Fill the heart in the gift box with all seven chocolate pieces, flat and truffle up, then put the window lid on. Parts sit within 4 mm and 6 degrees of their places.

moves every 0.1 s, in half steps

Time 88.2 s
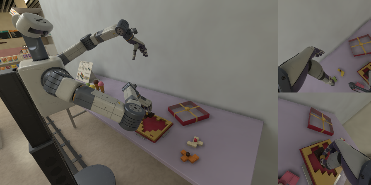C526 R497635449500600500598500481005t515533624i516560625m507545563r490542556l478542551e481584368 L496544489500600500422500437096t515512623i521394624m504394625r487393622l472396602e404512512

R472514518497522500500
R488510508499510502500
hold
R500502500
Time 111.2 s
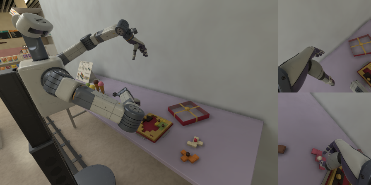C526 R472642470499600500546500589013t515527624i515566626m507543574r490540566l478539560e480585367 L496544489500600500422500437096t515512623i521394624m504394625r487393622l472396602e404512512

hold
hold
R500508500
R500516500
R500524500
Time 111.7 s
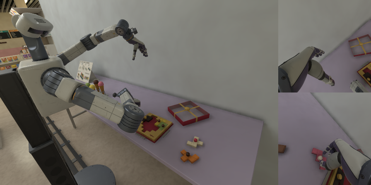C526 R472643470500600500546500589013t515527624i515566626m507543574r490540566l478539560e480585367 L496544488500600500422500437096t515512623i521394624m504394625r487393622l472396602e404512512

R500526500t500505500i500493500
R500522500
R500514500t500505500i500493500
R500506500t500505500i501492500
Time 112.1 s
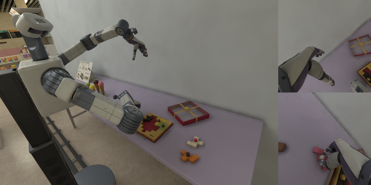C526 R472647470500600500546500589007t515531625i515561626m507543574r490540566l478539560e479587367 L496544488500600500422500437096t515512623i521394624m504394625r487393622l472396602e404512512

Rt500504499i501494498
Rt501508497i502490496m500500498r500500498l501501498
R500504500498500499500t502513495i503486494m500500497r500500497
Ri502487495l501501497
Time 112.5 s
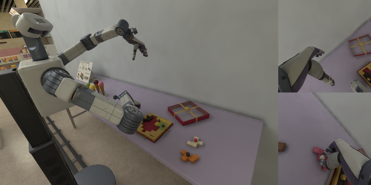C526 R472648470500600500546500589005t515531624i516559626m507544572r490540564l479540558e479587367 L496544488500600500422500437096t515512623i521394624m504394625r487393622l472396602e404512512

Rt502514496m500500497r500500497
Rm500500497r500500497l501500498
Rt501513497m500500497l500500498
Rm500500497r500500497l500500498
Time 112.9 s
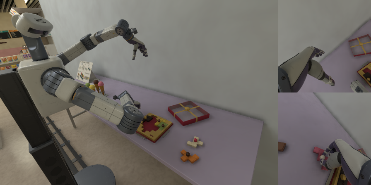C526 R472648470500600500546500589005t515532624i516559626m507544569r490540561l479540556e479587367 L496544488500600500422500437096t515512623i521394624m504394625r487393622l472396602e404512512

R501496498
R501490498m500500497r500501497l500501498
R501474498500498500500
R502456494500496500500m500500497r500501498l500501498
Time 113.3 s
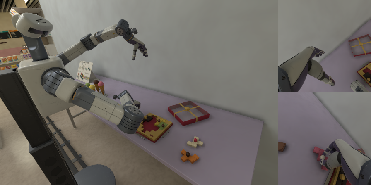C526 R472646470500600499545500589005t515532624i516559626m507544566r490541558l478541553e479586367 L496544488500600500422500437096t515512623i521394624m504394625r487393622l472396602e404512512

R512446476500484500500
R529444446500468500500
R543454421500452500500m500501498r500501499l500501499
R547472406502444501500e502402405
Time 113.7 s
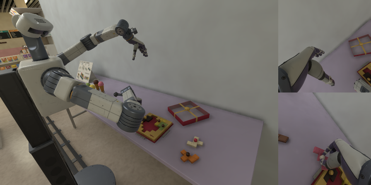C526 R477636461501600499528501596005t515532624i516559626m507544564r490541557l478541552e481575356 L496544489500600500422500437096t515512623i521394624m504394625r487393622l472396602e404512512

R547488404500444503500e494410417
R550494406500446503500r499501499
R549498411500446500500
R549500411500446500500
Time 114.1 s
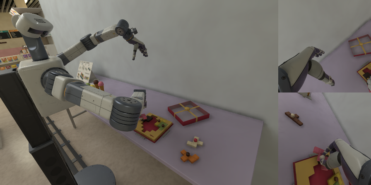C526 R486634443500600499492501600005t515532624i516559626m507545562r490542556l478542551e479561342 L496544488500600500422500437096t515512623i521394624m504394625r487393622l472396602e404512512

R553502403500442500500
R550504403502440501500
R544506414502446501500
R534508432502456501500
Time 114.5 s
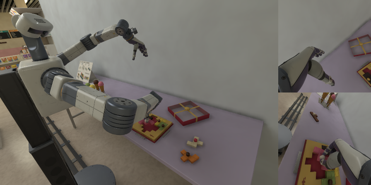C526 R496635425500600500457500590005t515532624i516559626m507545562r489543556l478542551e476559336 L496544488500600500422500437096t515512623i521394624m504394625r487393622l472396602e404512512

R523512457500472500500t502514496
R512512476500484500500
hold
hold
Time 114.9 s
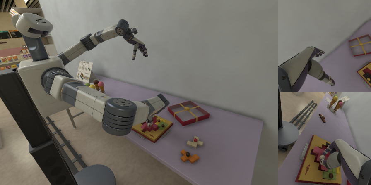C526 R499637419500600501445499583005t515532624i516559626m507545562r489543556l478542551e476559336 L496544489500600500422500437096t515512623i521394624m504394625r487393622l472396602e404512512

hold
R500510500498498499500
R500520500497496500500
R500526500
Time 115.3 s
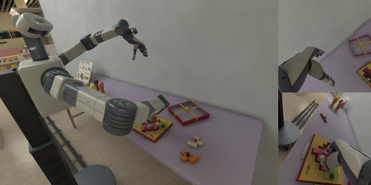C526 R499639419500600499444500583005t515532624i516559626m507545562r489543556l478542551e476560337 L496544488500600500422500437096t515512623i521394624m504394625r487393622l472396602e404512512

R500524500500498500500
R501522498
R500520500
R500518500
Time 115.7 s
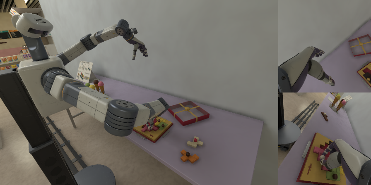C526 R499643419500600500443500582005t515532624i516559626m507545562r489543556l478542551e477562338 L496544488500600500422500437096t515512623i521394624m504394625r487393622l472396602e404512512

R499516502
R500512500
R500508500
hold
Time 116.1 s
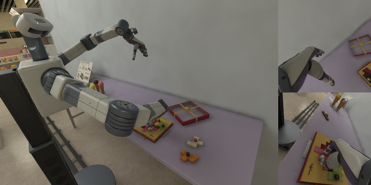C526 R499646419500600500443500582005t515532624i516559626m507545562r489543556l478542551e477563339 L496544488500600500422500437096t515512623i521394624m504394625r487393622l472396602e404512512

hold
Rt501510497i501490497
Rt500503499i500497499
Rt500499500i500501500
Rt500497500i500503500
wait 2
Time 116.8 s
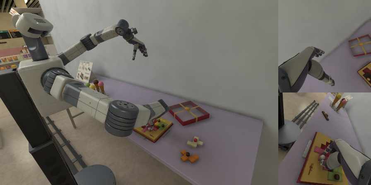C526 R499646419500600500443500582009t515529624i516562626m507545562r489543556l478542551e477563339 L496544488500600500422500437096t515512623i521394624m504394625r487393622l472396602e404512512

Rt500497500i499505500m500500502r500499501l500499501
R500492500t500498500r501497503
R500482500m500500505r500498506l500498503
R502462501m499499508r500499504l501498506
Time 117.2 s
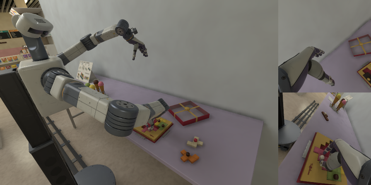C526 R499643419500600500443500582014t515527624i515567626m507545566r490540560l478541553e477563338 L496544488500600500422500437096t515512623i521394624m504394625r487393622l472396602e404512512

R502446501r500500503l501499504
R500436500m500500504r500500502l501500503
R498438499m500500502r500500502l500500502
R500452500m500500502r500500502l500500502
